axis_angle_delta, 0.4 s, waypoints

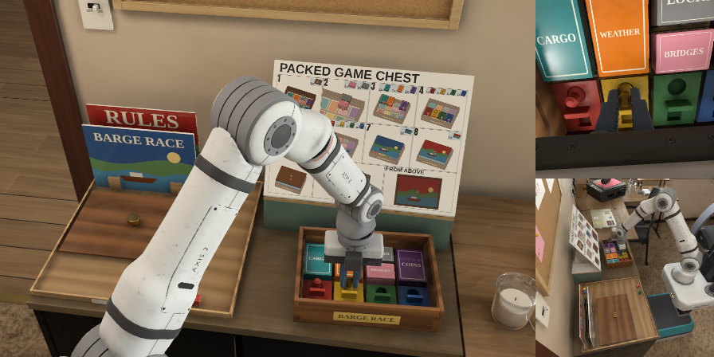R 445 -322 48, 0 0 -100, 5 -100 0, 13. Base. Camera -395 -282 1007, 76 12 -64, 15 -99 0

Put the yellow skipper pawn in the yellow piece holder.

position: 0.0 0.0 -0.5; gripper: 0.0
base: 0.0 0.0 0.0
